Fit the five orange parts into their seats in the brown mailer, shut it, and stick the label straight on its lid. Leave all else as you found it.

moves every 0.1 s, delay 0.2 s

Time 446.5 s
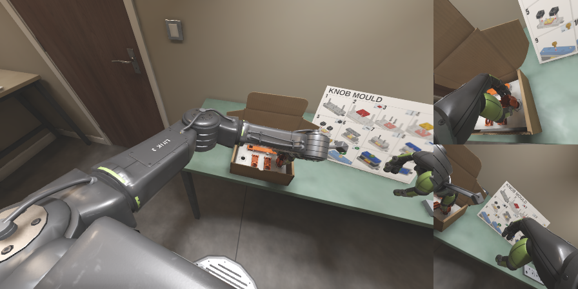C549 R615592300504598517526482595044t515517625i524576626m507576626r490541566l479539559e632560197 L567629343500600502504502400023t516472624i524436625m506433625r490457556l478458551e491570322 E524548

Lt500480494
L498502500
L498508500
L498515500499500500500
L496520499
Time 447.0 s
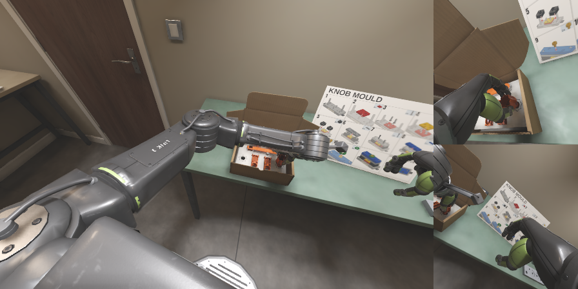C549 R615592300504598517526482595044t515517625i524576626m507576626r490541566l479539559e632560197 L567629344500600502504502400022t515472624i524436625m506433625r490457556l478458551e491570322 E524548

L496520500499500501500
L496515499t502480494i499508498m500509498
L495515499t501484496i499506499m500506499
Lt500495499i500502500m500502500
Lt500501500i500499500m500499501
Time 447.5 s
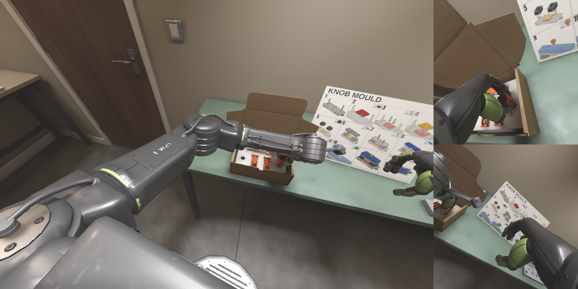C548 R615592300504598518526482595044t515517625i524576626m507576626r490541566l479539559e632560198 L568632345501600502503502400021t515472624i524437624m506434623r490457556l478458551e492573322 E524548

Lt500503500i500497500m500497501
Lt500505500i500494500m500494502
Lt499508500i500489500m500489503r500502503l500502504
Lt499510501i500489501m500486505r500501503l500501503
L497511498i500494501m500486506r500501505l501502505
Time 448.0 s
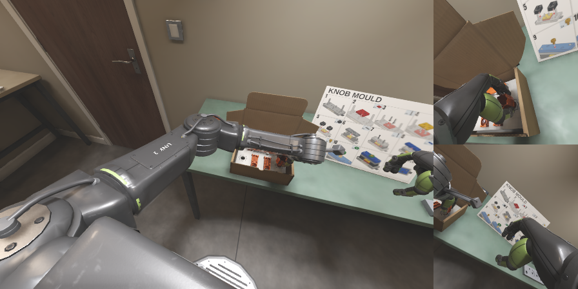C548 R615592300504598518526482595044t515517625i524576626m507576626r490541566l479539559e632560198 L568633344501600502503502400025t516474623i524434625m506434621r490457556l478458551e492573322 E524548

L499499499t500501500m500499501r500501503l500500503
L499485498i500501500m500504500r501503504l500500503
L497473497t500502500i500498500m500502499r500502504l500500502
L491465493r500501503
L483461487t500502500l501500501e488481511
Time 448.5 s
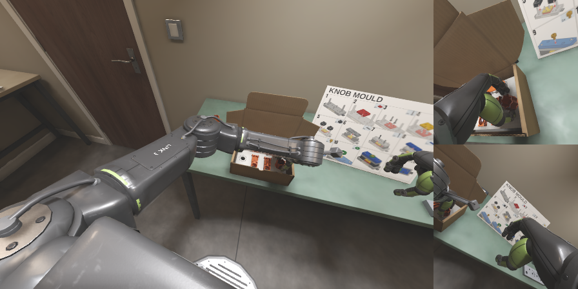C549 R615592300504598517526482595044t515517625i524576626m507576626r490541566l479539559e632560196 L567634343500600501504501400044t515482624i524424626m506422626r490459562l478460556e491573321 E524548

L473464481500501500500r500499501l501500501e479482514
L465470478r500499501e474486514
L459471486l500501501e468481515
L457469497500501500500e464468515
L456470507e460463513
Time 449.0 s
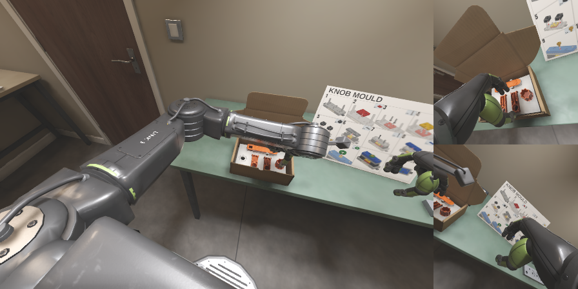C549 R615592300504598517526482595044t515517625i524576626m507576626r490541566l479539559e632560197 L556616336500600501503501400047t515485624i524422626m506422625r490460565l479460558e481565327 E524548

L456472514e457471509
L457474521499501501500
L460476526
L461479530
L462481533
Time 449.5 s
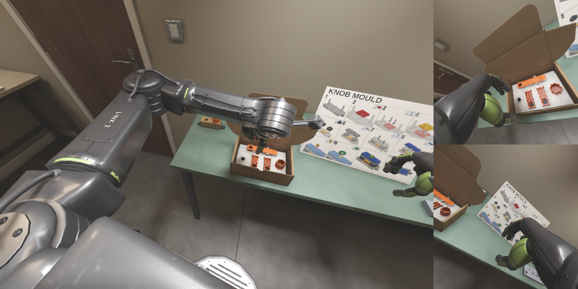C549 R615592300504598517526482595044t515517625i524576626m507576626r490541566l479539559e632560197 L533602340500600501501501400047t515485624i524422626m506422625r490460566l478461559e458551333 E524548

L465484536499501500500
L467488540e467495494
L469492542
L470495543500501500500
L474501545
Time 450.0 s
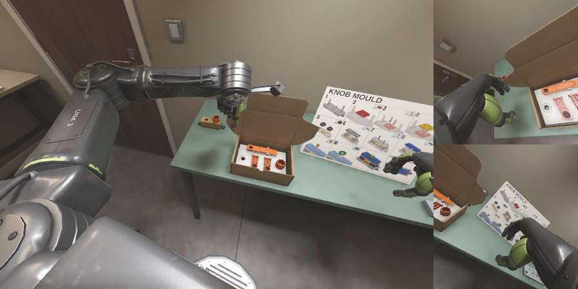C549 R615592300504598517526482595044t515517625i524576626m507576626r490541566l479539559e632560196 L514592359500600500500500400047t515485624i524422626m506422625r490460566l478461559e437547331 E524548

L478507547
L482512547
L485516546500501500500
L491523543
L497530540
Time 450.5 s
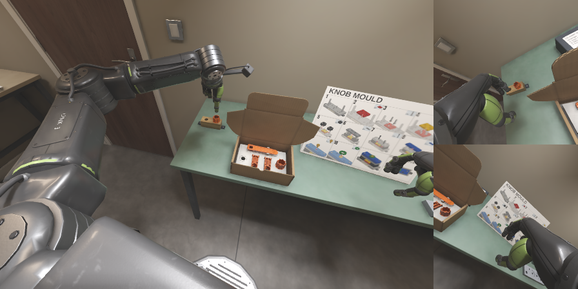C549 R615592300504598517526482595044t515517625i524576626m507576626r490541566l479539559e633560196 L501594385500600499499499400047t515485624i524422626m506422625r490460566l478461559e430550329 E524548

L502535538501501500500
L505537535
L506539531
L505538526
L503535515
